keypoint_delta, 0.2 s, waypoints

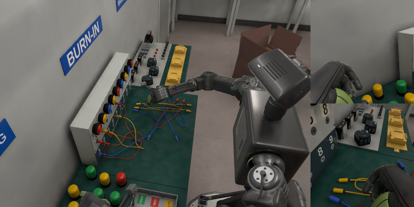R -45 943 1039, -49 87 6, 27 8 96, 10, tips 17 29 106, 18 65 108, 6 43 74, -10 40 67, -21 39 59. L -193 792 391, -12 83 54, 91 31 -27, 10, tips 18 -30 106, 18 -65 108, 6 -44 74, -10 -40 67, -21 -39 59. Base. Camera 1030, 0 67 74, 100 -1 0

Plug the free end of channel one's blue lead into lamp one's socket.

R475524510512507516511503507t500500500i500500500m500500500r500500500l500500500 L500500500504501499496499501t500500500i500500500m500500500r500500500l500499500 B500500500
